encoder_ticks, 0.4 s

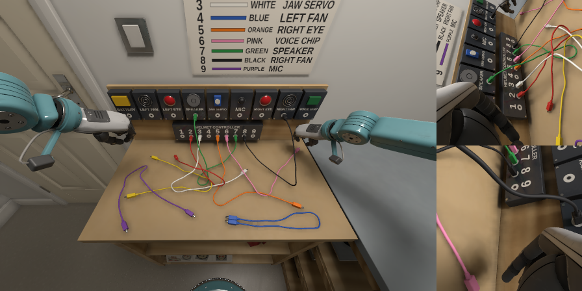R joints 104 61 -112 97 59 -30 -2, 616 -341 63, 37 -33 -87, 66 75 -1, 11, tips 15 28 124, 15 65 126, 6 44 75. L joints 137 73 -122 129 77 -49 -2, 489 269 194, 35 23 -91, -55 83 0, 0, tips 16 -39 121, 17 -54 122, 7 -43 72. Torso joints 238. Base. Head 0 46. Camera 178 0 494, 70 0 -72, 0 -100 0
3232,2745,768,3151,2722,1707,2020,11,15,28,124,15,65,126,6,44,75,3608,2882,665,3518,2920,1495,2021,0,16,-39,121,17,-54,122,7,-43,72,238,0,0,2048,2048,2570

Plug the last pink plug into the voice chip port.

3221,2741,770,3146,2707,1714,2030,11,16,28,124,15,65,126,6,43,75,3607,2877,669,3525,2897,1487,2061,11,15,-29,125,15,-65,126,7,-43,74,239,0,0,2048,2049,2570
